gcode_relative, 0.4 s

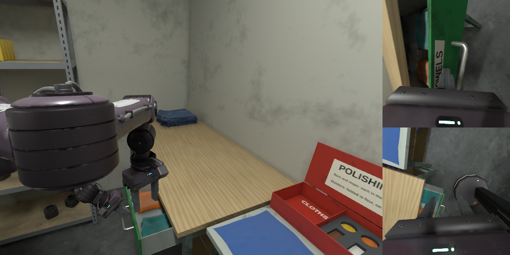R 365 -319 1027, 0 0 -100, -100 -3 0, 53. L 436 -42 755, 63 -25 -73, -68 27 -68, 0. Base. Camera 102 -740 1441, 69 64 -34, 69 -72 3

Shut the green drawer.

T2 G91 G1 X29.9 Y-11.8 Z-0.4 A-0.2 B-1.1 C0.0 S0.3
